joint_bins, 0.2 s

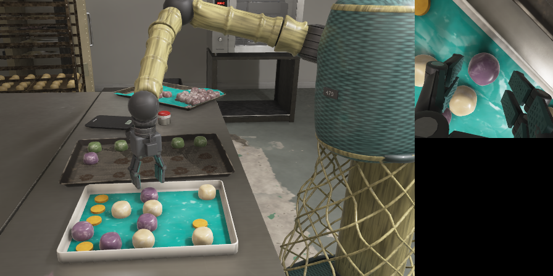R joints 108 33 50 100 102 59 -37, 754 -151 79, 0 0 -100, -100 -8 0, 65. Torso joints 690. Base. Camera 1046 842 614, -41 -83 -37, -90 44 1

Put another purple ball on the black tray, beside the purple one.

122 126 126 126 124 122 130 147 128 128 128 128
